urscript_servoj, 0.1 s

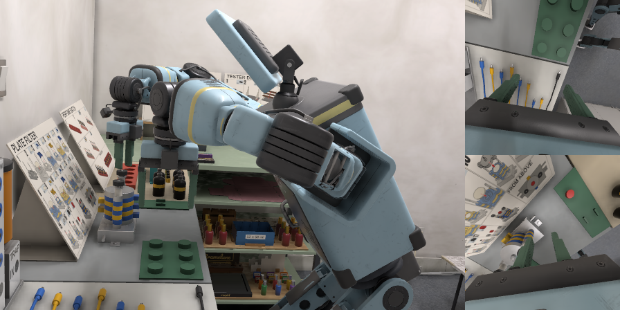R joints 150 24 -111 86 -64 83 86, 556 -127 166, 0 0 -100, -51 -86 0, 36. L joints 151 58 -100 117 -71 96 -32, 441 273 186, 0 0 -100, -100 1 0, 88. Torso joints 330. Base. Camera 467 1206 484, -16 -97 -20, -99 14 9
servoj([2.6128, 0.4273, -1.9430, 1.5082, -1.1250, 1.4535, 1.5070]) # right
rq_move(171) # right
servoj([2.6281, 1.0085, -1.7503, 2.0381, -1.2315, 1.6711, -0.5545]) # left
rq_move(50) # left
set_torso([0.330])
set_base([0.000, 0.000, 0.0000])

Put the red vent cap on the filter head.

servoj([2.5721, 0.5130, -1.9510, 1.5665, -1.1857, 1.4296, 1.3193]) # right
servoj([2.6277, 1.0077, -1.7506, 2.0377, -1.2319, 1.6712, -0.5543]) # left
